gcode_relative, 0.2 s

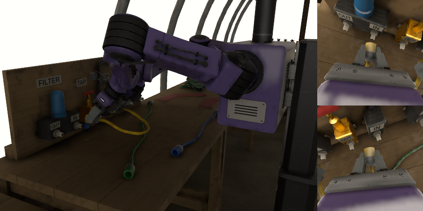R 584 50 114, 64 -7 -77, -9 -100 1, 28. L 574 225 113, 63 13 -77, 21 -98 0, 28. Base. Camera -117 974 432, 47 -84 -26, -87 -49 1

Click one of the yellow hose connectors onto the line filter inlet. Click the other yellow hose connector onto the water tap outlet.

T1 G91 G1 X3.9 Y24.9 Z-19.1 A0.0 B0.2 C3.5 S18.5
T2 G91 G1 X4.5 Y1.0 Z-18.5 A0.0 B0.0 C-3.4 S0.0
